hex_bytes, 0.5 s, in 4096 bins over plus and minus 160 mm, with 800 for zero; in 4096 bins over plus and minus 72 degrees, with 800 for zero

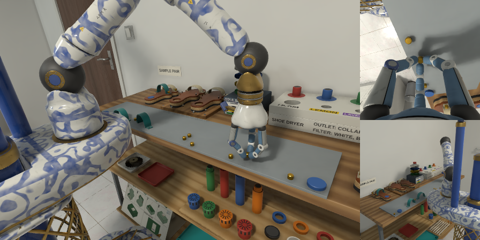R 155 334 501, 0 100 0, 100 0 6, 10, tips 0 -13 146, 13 9 146, -8 5 145. Base. Camera 370, -4 40 92, 99 10 0

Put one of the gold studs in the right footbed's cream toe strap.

C035FA64F7F47FF7BEFFF8008008008087EF800800800800800800800
